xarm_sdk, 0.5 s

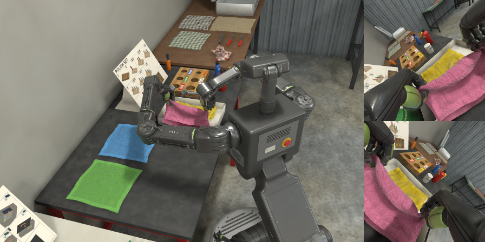R 422 69 119, 2 -4 -100, 82 -57 4, 0, tips 13 49 121, 19 58 126, 3 56 126, -13 50 122, -27 52 109. L 561 210 120, -4 -3 -100, -60 80 0, 0, tips 18 -47 121, 23 -62 125, 4 -60 123, -13 -58 122, -28 -60 109. Base. Camera -884 785 1206, 72 -32 -61, -45 -89 -6
right.set_servo_cartesian([421.7, 69.2, 119.3, 177.8, 1.3, 55.2])
right.set_gripper_position(0)
right.move_thumb(12.5, 48.7, 120.7)
right.move_index(19.1, 58.2, 126.2)
right.move_middle(2.8, 56.2, 125.5)
right.move_ring(-12.5, 49.9, 121.8)
right.move_little(-27.1, 51.9, 109.5)
left.set_servo_cartesian([561.3, 210.3, 120.2, -179.7, -2.8, -143.3])
left.set_gripper_position(0)
left.move_thumb(17.7, -47.1, 120.7)
left.move_index(22.6, -61.5, 124.9)
left.move_middle(4.4, -59.8, 123.0)
left.move_ring(-12.6, -57.8, 121.7)
left.move_little(-27.8, -59.5, 109.3)
base.move(0.0, 0.0, 0.0)

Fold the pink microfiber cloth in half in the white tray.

right.set_servo_cartesian([448.3, 48.2, 100.9, 177.8, 1.3, 55.2])
right.move_thumb(19.1, 72.0, 107.6)
right.move_index(19.9, 37.2, 117.2)
right.move_middle(4.8, 46.1, 120.8)
right.move_little(-27.5, 52.3, 109.5)
left.set_servo_cartesian([587.8, 189.4, 101.4, -179.8, -2.8, -143.3])
left.move_thumb(19.4, -68.9, 108.5)
left.move_index(20.1, -43.3, 118.0)
left.move_middle(4.5, -57.0, 121.7)
base.move(0.1, -0.1, 0.0)
